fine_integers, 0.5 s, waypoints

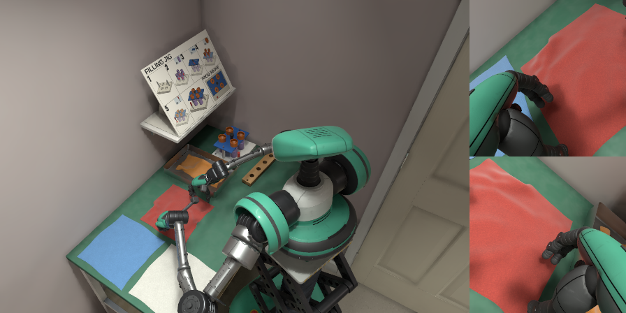R 460 173 60, -9 3 -100, 91 40 -7, 58, tips 15 10 125, 24 83 125, 7 84 125, -10 40 66, -21 39 60. L 391 351 58, -4 -13 -99, -98 -21 7, 59, tips 15 -10 124, 24 -84 125, 7 -84 125, -10 -40 66, -22 -39 60. Base. Camera -395 659 1273, 56 -44 -70, -61 -79 1
46043,17285,5953,-16728,-25507,351,5847,1494,1015,12460,2351,8339,12525,658,8386,12519,-969,4037,6637,-2133,3902,5990,39056,35107,5845,23511,-18908,702,5914,1513,-965,12407,2385,-8391,12517,654,-8367,12514,-1025,-4009,6628,-2157,-3879,6002,0,0,0

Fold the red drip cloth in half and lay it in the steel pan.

52052,19349,4974,-16521,-26033,-580,5839,1476,1008,12455,2348,8296,12525,657,8404,12522,-972,4047,6648,-2104,3906,6024,44894,36668,4905,24647,-18010,1690,5899,1503,-982,12408,2381,-8397,12514,652,-8385,12517,-1037,-4004,6564,-2128,-3872,6010,-4,8,-4
